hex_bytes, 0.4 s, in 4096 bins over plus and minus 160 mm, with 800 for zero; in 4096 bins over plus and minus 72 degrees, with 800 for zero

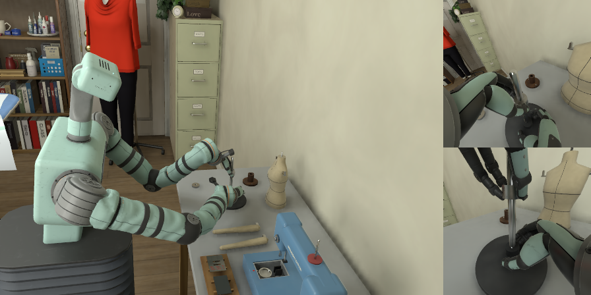R 82 832 1289, -26 70 67, 88 -11 46, 44, tips 13 10 105, 18 69 105, 3 66 104. L 79 727 1292, 54 84 2, 3 0 -100, 22, tips 13 -22 105, 18 -57 105, 3 -56 106. Base. Camera 860, 2 43 90, 100 -6 0

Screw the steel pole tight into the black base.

800807801800800800A3A80080080080080080080481B8038097FE7FE751802914EFC81277E7CA7F88557E77FF8167E6800800800
